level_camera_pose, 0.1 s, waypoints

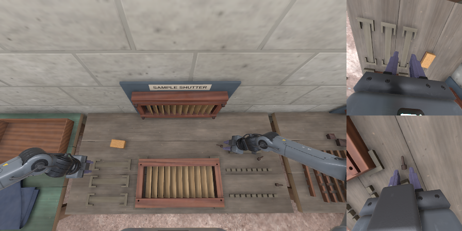R 333 893 143, -32 94 9, 26 0 97, 28. L -435 771 16, -2 100 0, 0 0 100, 32. Base. Head 0 69. Camera 942, 0 93 36, 100 0 0
R583723286468594509526500597028 L391693254498600500500500600032 B500500500 E500500

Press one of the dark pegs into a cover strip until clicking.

R583731286468594509525500597028 L391693254500600500499500600032 E502500
